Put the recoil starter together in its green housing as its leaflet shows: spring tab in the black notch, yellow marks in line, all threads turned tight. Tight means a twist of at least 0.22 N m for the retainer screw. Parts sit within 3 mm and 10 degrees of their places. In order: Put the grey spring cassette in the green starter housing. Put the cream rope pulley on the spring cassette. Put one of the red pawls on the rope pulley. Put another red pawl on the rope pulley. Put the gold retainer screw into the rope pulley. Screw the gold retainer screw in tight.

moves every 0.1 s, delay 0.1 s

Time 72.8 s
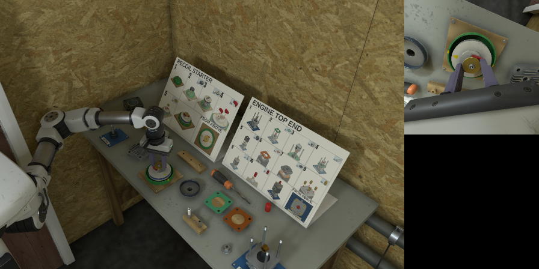C540 R453744504500600500408500539034e365701511

R500500501501561500500
R500500501500557500510
R500500501500537500508
hold
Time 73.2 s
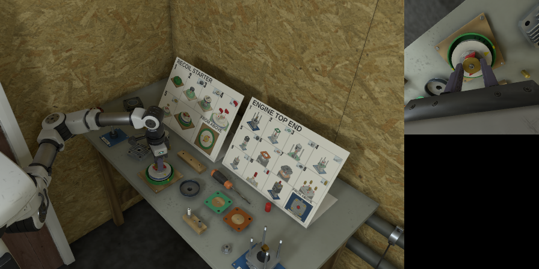C540 R453744504500600500469500595034e365703512

R500500500500503500500
R500500499500496500500
R500498499500476500500e499490499
R500497500500454500500e498476497
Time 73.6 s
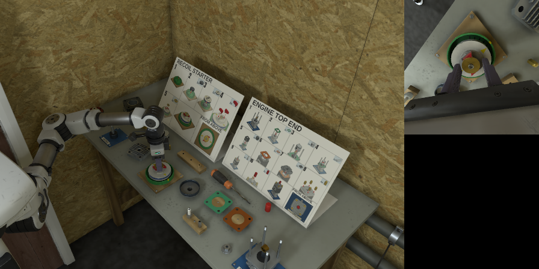C540 R453744505500600500480500598042e365703512

R500497501500442500500
R500499500500439500500
R500500500500438500500
R500500500500439500500
